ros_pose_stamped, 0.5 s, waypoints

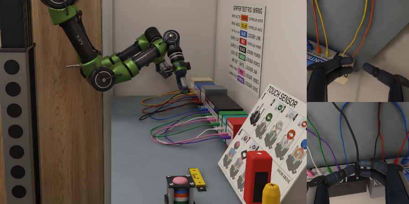R 607 -136 113, 26 8 -96, -2 100 7, 5, tips 0 -12 128, 12 10 130, -12 10 130. L 570 254 112, 44 -3 -90, -31 94 -18, 18, tips 0 18 130, 12 -17 131, -12 -17 131. Base. Camera 302 -1989 527, 9 97 -23, 100 -9 1
right_pose: {position: {x: 0.6071, y: -0.1363, z: 0.1131}, orientation: {x: -0.003, y: 0.990, z: 0.038, w: 0.133}}
right_gripper: {position: 0.0054}
right_thumb: {thumb_x: 0.0000, thumb_y: -0.0123, thumb_z: 0.1281}
right_index: {index_x: 0.0115, index_y: 0.0103, index_z: 0.1304}
right_middle: {middle_x: -0.0115, middle_y: 0.0102, middle_z: 0.1302}
left_pose: {position: {x: 0.5702, y: 0.2539, z: 0.1120}, orientation: {x: -0.171, y: 0.959, z: -0.053, w: 0.218}}
left_gripper: {position: 0.0184}
left_thumb: {thumb_x: 0.0000, thumb_y: 0.0184, thumb_z: 0.1299}
left_index: {index_x: 0.0115, index_y: -0.0171, index_z: 0.1308}
left_middle: {middle_x: -0.0115, middle_y: -0.0171, middle_z: 0.1307}
base: {forward: 0.0000, left: 0.0000, turn_left: 0.000}

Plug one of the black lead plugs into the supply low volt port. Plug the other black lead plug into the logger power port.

right_pose: {position: {x: 0.6068, y: -0.1344, z: 0.1135}, orientation: {x: 0.001, y: 0.990, z: 0.038, w: 0.134}}
right_gripper: {position: 0.0000}
right_thumb: {thumb_x: 0.0000, thumb_y: -0.0031, thumb_z: 0.1229}
right_index: {index_x: 0.0115, index_y: 0.0024, index_z: 0.1262}
right_middle: {middle_x: -0.0115, middle_y: 0.0022, middle_z: 0.1262}
left_pose: {position: {x: 0.5701, y: 0.2557, z: 0.1117}, orientation: {x: -0.172, y: 0.959, z: -0.054, w: 0.218}}
left_thumb: {thumb_x: 0.0000, thumb_y: 0.0180, thumb_z: 0.1298}
left_index: {index_x: 0.0115, index_y: -0.0178, index_z: 0.1309}
left_middle: {middle_x: -0.0115, middle_y: -0.0170, middle_z: 0.1305}
